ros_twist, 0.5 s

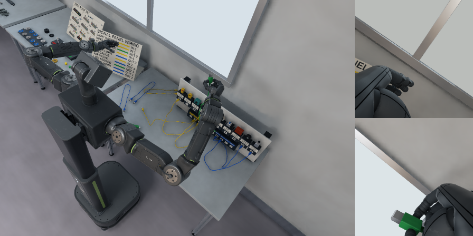R 408 -381 724, 38 93 -5, 91 -38 -16, 5, tips 14 26 90, 15 49 92, 6 38 53, -9 36 47, -18 36 43. L 507 402 386, 55 -79 -26, -82 -57 0, 81, tips 13 10 103, 18 -89 104, 3 -90 105, -11 -90 102, -24 -88 86. Base. Camera -277 -697 1390, 51 32 -79, 66 -74 13

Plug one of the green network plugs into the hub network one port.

right_twist: {linear: {x: -0.003, y: 0.011, z: -0.009}, angular: {x: -0.02, y: 0.01, z: 0.05}}
right_gripper: {position: 0.000}
right_thumb: {thumb_x: 0.000, thumb_y: 0.000, thumb_z: 0.000}
right_index: {index_x: 0.000, index_y: 0.000, index_z: 0.000}
right_middle: {middle_x: 0.000, middle_y: 0.000, middle_z: 0.000}
right_ring: {ring_x: 0.000, ring_y: 0.000, ring_z: 0.000}
right_little: {little_x: 0.000, little_y: 0.000, little_z: 0.000}
left_twist: {linear: {x: 0.000, y: 0.000, z: 0.000}, angular: {x: 0.00, y: 0.00, z: 0.00}}
left_gripper: {position: 0.081}
left_thumb: {thumb_x: 0.000, thumb_y: 0.000, thumb_z: 0.000}
left_index: {index_x: 0.000, index_y: 0.000, index_z: 0.000}
left_middle: {middle_x: 0.000, middle_y: 0.000, middle_z: 0.000}
left_ring: {ring_x: 0.000, ring_y: 0.000, ring_z: 0.000}
left_little: {little_x: 0.000, little_y: 0.000, little_z: 0.000}
cmd_vel: {linear: {x: 0.000, y: 0.000}, angular: {z: 0.000}}
